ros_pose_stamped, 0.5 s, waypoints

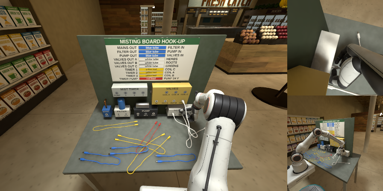R 726 -168 859, 34 65 -68, -6 -71 -71, 11, tips 24 43 154, 25 90 157, 9 62 105, -14 58 92, -31 56 84. Base. Camera 30 159 1584, 80 3 -59, 4 -100 0
pose: {position: {x: 0.7264, y: -0.1678, z: 0.8589}, orientation: {x: -0.912, y: 0.096, z: -0.147, w: 0.372}}
gripper: {position: 0.0115}
thumb: {thumb_x: 0.0241, thumb_y: 0.0433, thumb_z: 0.1543}
index: {index_x: 0.0247, index_y: 0.0904, index_z: 0.1566}
middle: {middle_x: 0.0092, middle_y: 0.0618, middle_z: 0.1048}
ring: {ring_x: -0.0139, ring_y: 0.0577, ring_z: 0.0921}
little: {little_x: -0.0307, little_y: 0.0559, little_z: 0.0843}
base: {forward: 0.0000, left: 0.0000, turn_left: 0.000}

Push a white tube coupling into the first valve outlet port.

pose: {position: {x: 0.6752, y: -0.1888, z: 0.8689}, orientation: {x: -0.917, y: 0.105, z: -0.155, w: 0.353}}
gripper: {position: 0.0221}
thumb: {thumb_x: 0.0241, thumb_y: 0.0360, thumb_z: 0.1543}
index: {index_x: 0.0239, index_y: 0.0967, index_z: 0.1566}
middle: {middle_x: 0.0091, middle_y: 0.0619, middle_z: 0.1049}
ring: {ring_x: -0.0139, ring_y: 0.0567, ring_z: 0.0941}
little: {little_x: -0.0304, little_y: 0.0559, little_z: 0.0843}
base: {forward: 0.0002, left: 0.0000, turn_left: 0.000}
